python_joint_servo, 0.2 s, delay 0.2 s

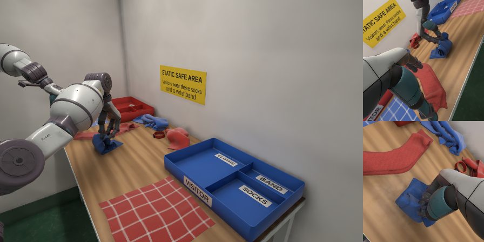R joints 39 16 -44 99 29 -101 25, 570 9 78, -40 -16 -90, 84 33 -43, 1, tips 22 45 154, 29 67 155, 5 65 154. L joints 59 79 -86 132 35 -34 40, 450 253 131, 7 -5 -100, -82 57 -8, 119, tips 21 14 152, 30 -130 153, 6 -130 154. Torso joints 569. Base. Camera 382 -884 477, 53 76 -36, 82 -57 1
right.servo_j([0.677, 0.272, -0.761, 1.731, 0.514, -1.758, 0.441])
right.gripper.move(0.001)
right.move_thumb(0.022, 0.045, 0.154)
right.move_index(0.029, 0.067, 0.155)
right.move_middle(0.005, 0.065, 0.154)
left.servo_j([1.021, 1.380, -1.495, 2.296, 0.612, -0.597, 0.690])
left.gripper.move(0.119)
left.move_thumb(0.021, 0.014, 0.152)
left.move_index(0.030, -0.130, 0.153)
left.move_middle(0.006, -0.130, 0.154)
torso.move(0.569)
base.move(0.000, 0.000, 0.000)

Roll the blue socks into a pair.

right.servo_j([0.770, 0.205, -0.796, 1.531, 0.585, -1.809, 0.386])
right.gripper.move(0.000)
right.move_thumb(0.025, 0.080, 0.139)
right.move_index(0.029, 0.044, 0.145)
right.move_middle(0.006, 0.054, 0.149)
left.servo_j([1.020, 1.379, -1.496, 2.294, 0.613, -0.595, 0.689])
left.move_thumb(0.021, 0.013, 0.152)
left.move_middle(0.006, -0.130, 0.155)
